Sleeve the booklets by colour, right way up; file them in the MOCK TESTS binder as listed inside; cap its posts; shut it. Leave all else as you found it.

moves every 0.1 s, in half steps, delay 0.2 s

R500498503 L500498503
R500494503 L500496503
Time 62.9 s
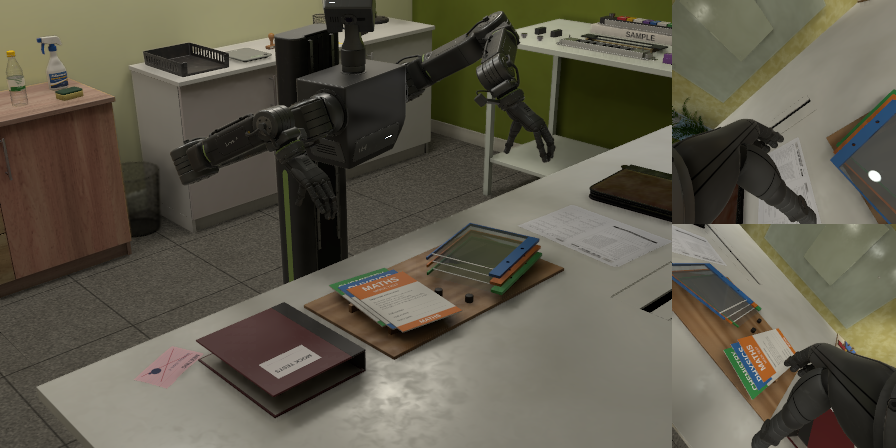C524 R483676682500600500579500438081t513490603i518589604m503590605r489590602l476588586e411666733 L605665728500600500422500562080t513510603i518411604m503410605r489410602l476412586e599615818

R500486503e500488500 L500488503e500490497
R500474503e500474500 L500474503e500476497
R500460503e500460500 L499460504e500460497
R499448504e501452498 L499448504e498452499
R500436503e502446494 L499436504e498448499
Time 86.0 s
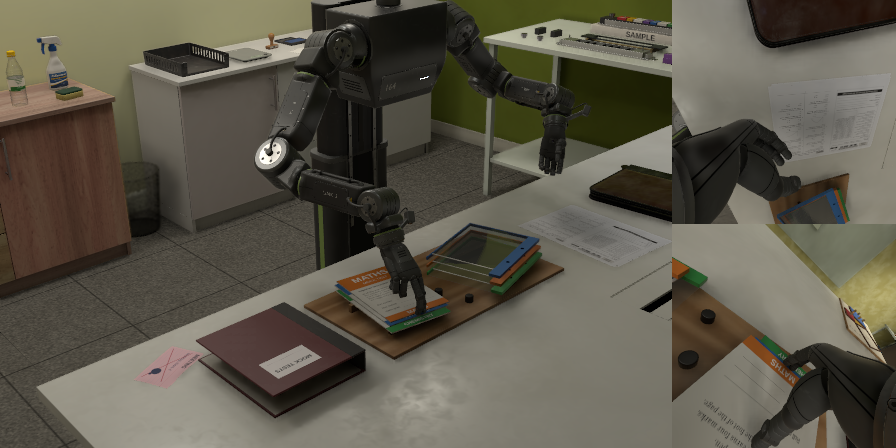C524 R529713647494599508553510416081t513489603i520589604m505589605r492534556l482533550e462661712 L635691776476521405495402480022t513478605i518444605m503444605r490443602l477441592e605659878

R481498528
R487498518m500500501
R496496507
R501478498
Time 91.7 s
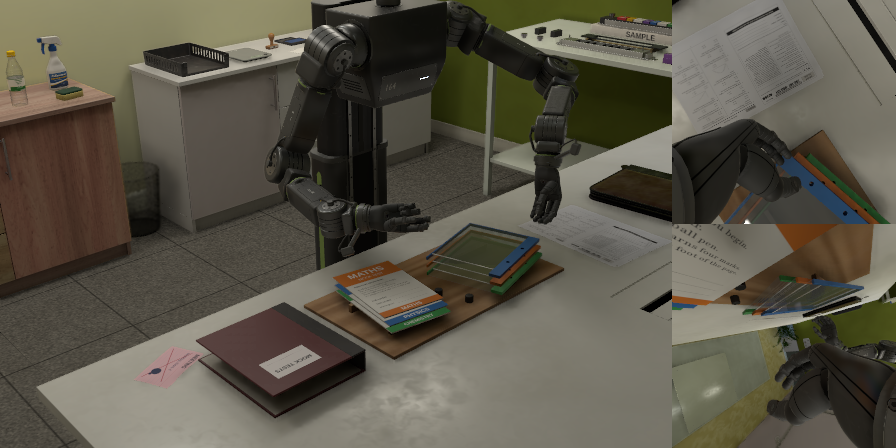C524 R538681672561459433579538548022t513522604i520557605m505556606r492534555l482533550e462680759 L613698714454556431455418464023t513479605i518443605m503443605r490442602l477440592e637642808

R501504520469482523500
R500504518468482525500
R499506520469482526500
R497506519469482526500
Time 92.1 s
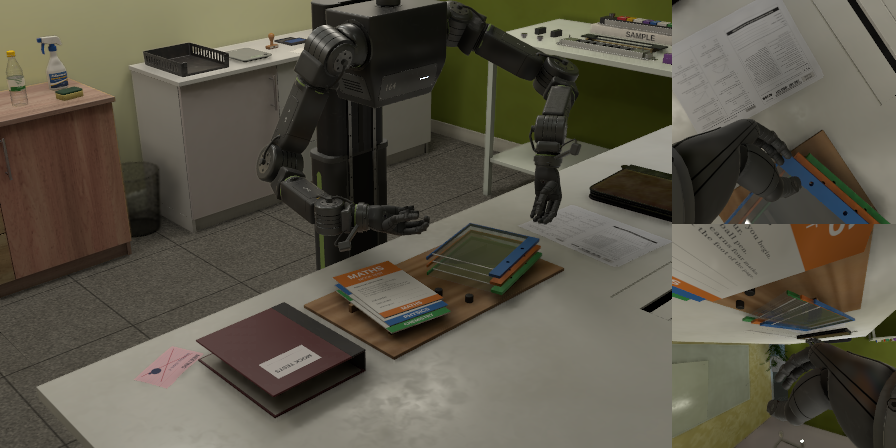C524 R538682676574457448566558547022t513522604i520557605m505556606r492534555l482533550e458678755 L613698714454556431455418464023t513479605i518443605m503443605r490442602l477440592e637642808

R497506519469482526500
R497506519471482528500
R497508519472482529500
R497508519472482529500
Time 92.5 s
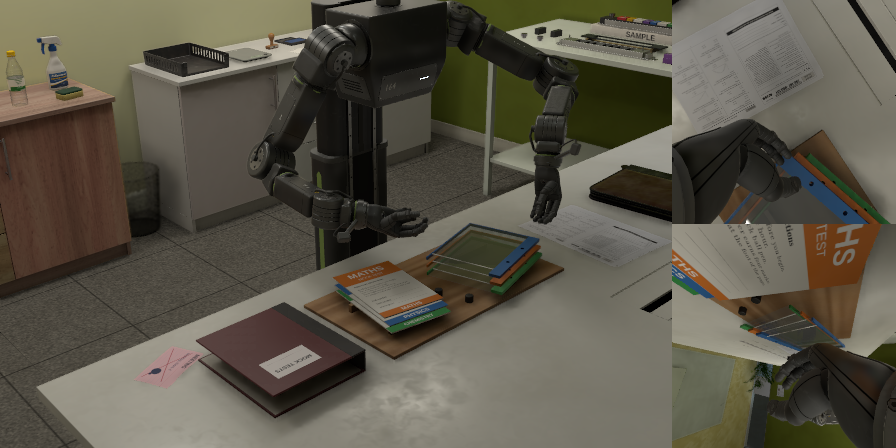C524 R539684679586462465551576540022t513522604i520557605m505556606r492534555l482533550e453675751 L613698714454556431455418464023t513479605i518443605m503443605r490442602l477440592e637642808

R496508517472482529500
R496506517474482530500
R494506516475482532500e475476471
R494508516475482532500
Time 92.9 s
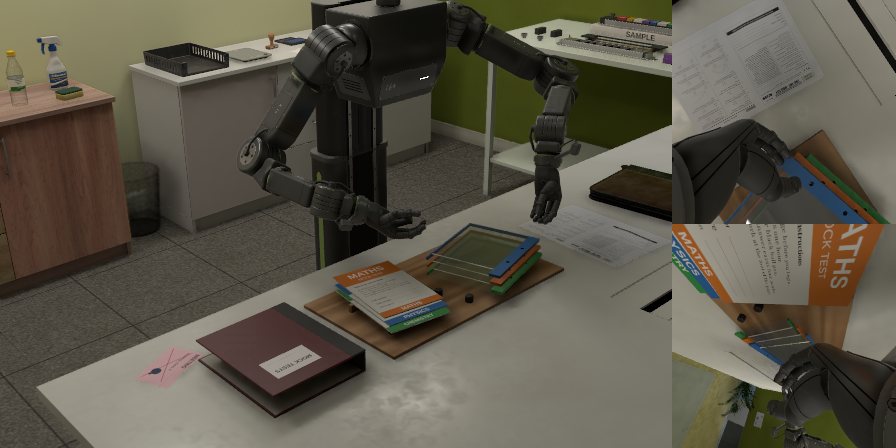C524 R538686683594473481532590530022t513522604i520557605m505556606r492534555l482533550e448671747 L613698714454556431455418464023t513479605i518443605m503443605r490442602l477440592e637642808

R494508516477482533500
R493508515477482533500
R491506516478482534500
R491508516478482534500
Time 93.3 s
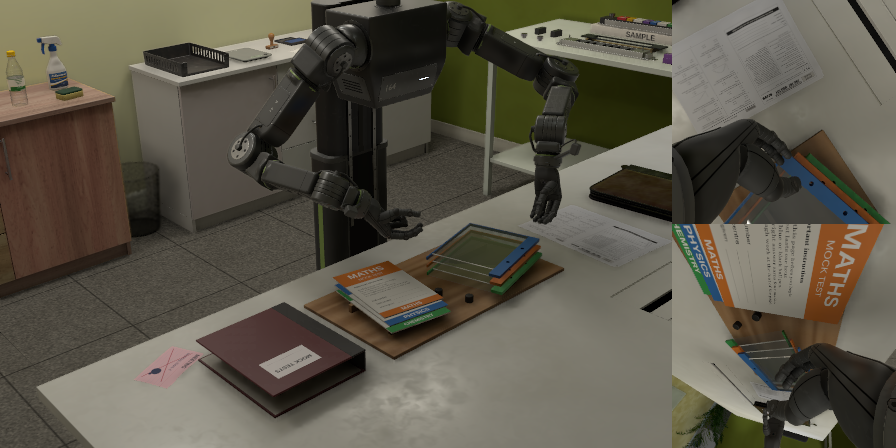C524 R538688686599490495511598518022t513522604i520557605m505556606r492534555l482533550e443666742 L613698714454556431455418464023t513479605i518443605m503443605r490442602l477440592e637642808

R493508518478482534500
R494508516479482530500
R495504512484488521500
hold
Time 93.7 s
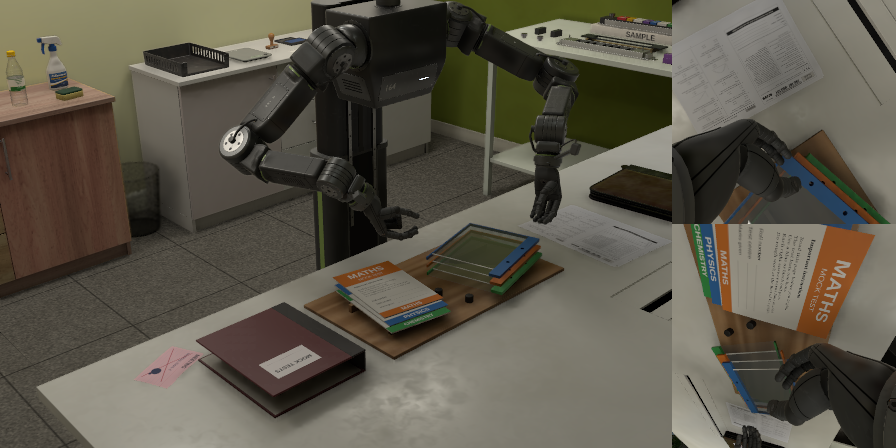C524 R536691689599514507486599503022t513522604i520557605m505556606r492534555l482533550e439659735 L613698714454556431455418464023t513479605i518443605m503443605r490442602l477440592e637642808

hold
hold
hold
hold
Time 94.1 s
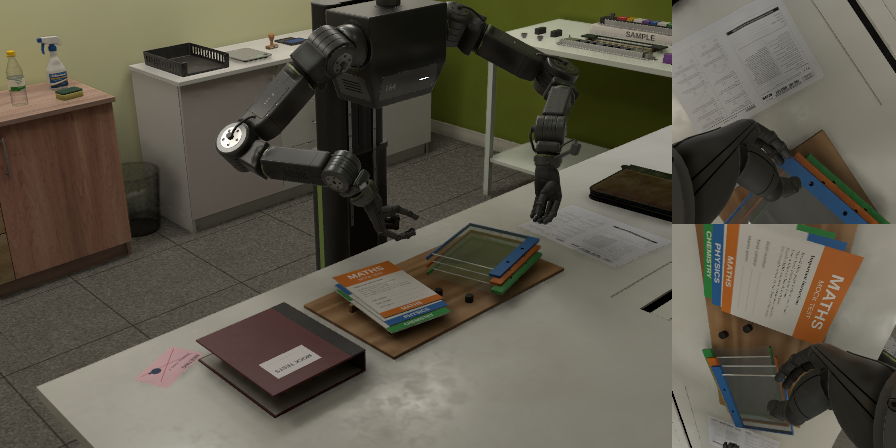C524 R536691690597521510479598498022t513522604i520557605m505556606r492534555l482533550e438658733 L613698714454556431455418464023t513479605i518443605m503443605r490442602l477440592e637642808

hold
R503498503 L500498503
hold
hold
L500498503
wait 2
B496500500
B484500501
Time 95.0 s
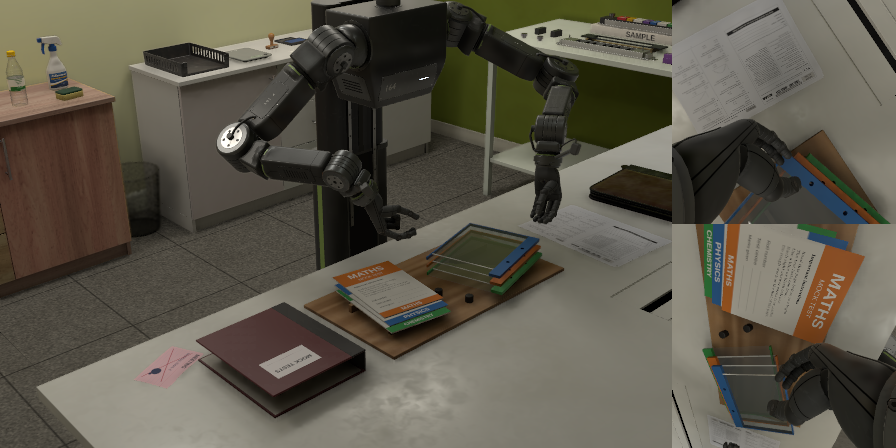C524 R536691690597521510480598498022t513522604i520557605m505556606r492534555l482533550e439658733 L613698714454556431455418464023t513479605i518443605m503443605r490442602l477440592e637642808

R498498506500498500500 B468501501
R494494510 B456501501
B453501501
B458501502
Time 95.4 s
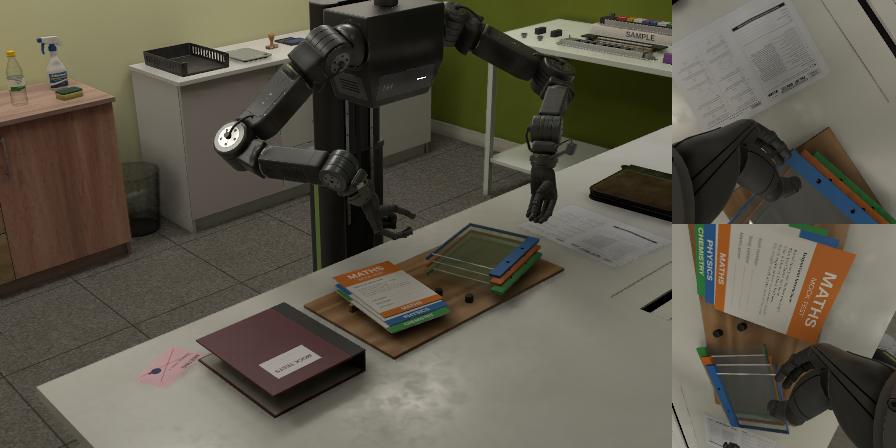C524 R531692697597521511479598498022t513522604i520557605m505556606r492534555l482533550e431658743 L608698721454556431455418463023t513479605i518443605m503443605r490442602l477440592e630642818

B471500501
B488500500
hold
hold
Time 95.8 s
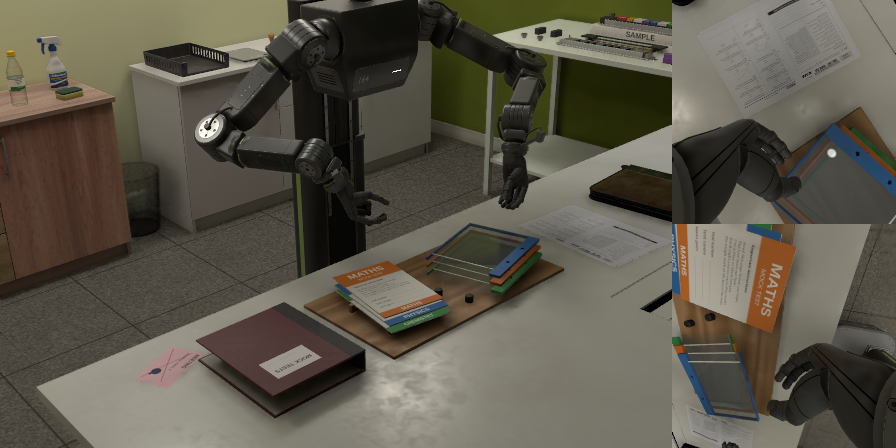C524 R520690710597520511480598497022t513522604i520557605m505556606r492534555l482533550e423658751 L597697735454556431455418464023t513479605i518443605m503443605r490442602l477440592e621642827

hold
hold
L495494509
hold
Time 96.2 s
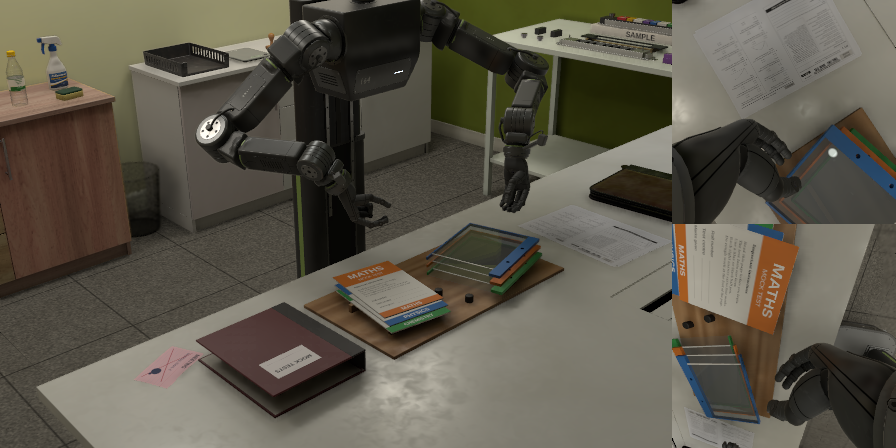C524 R521692709597521511479598498022t513522604i520557605m505556606r492534555l482533550e423658751 L598698733454556431456418463023t513479605i518443605m503443605r490442602l477440592e621642827

hold
hold
hold
hold
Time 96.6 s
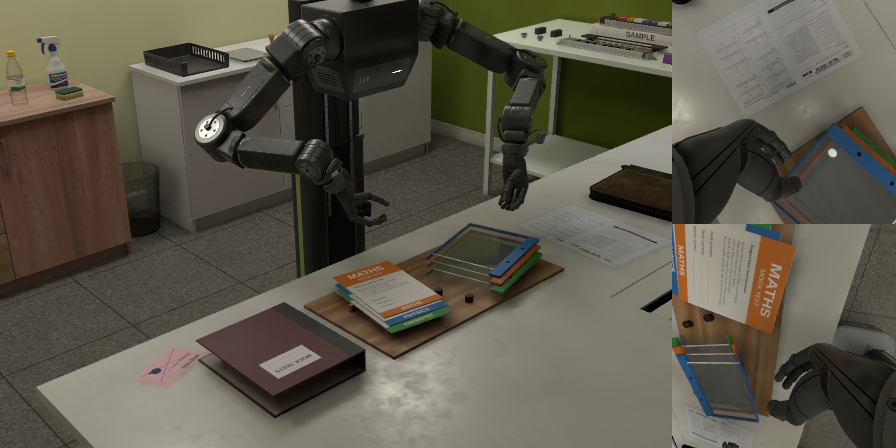C524 R521691709597521511479598498022t513522604i520557605m505556606r492534555l482533550e423658752 L597698734454556431455418464023t513479605i518443605m503443605r490442602l477440592e621642828

L495526496
L491556489
L488576484
L486576483
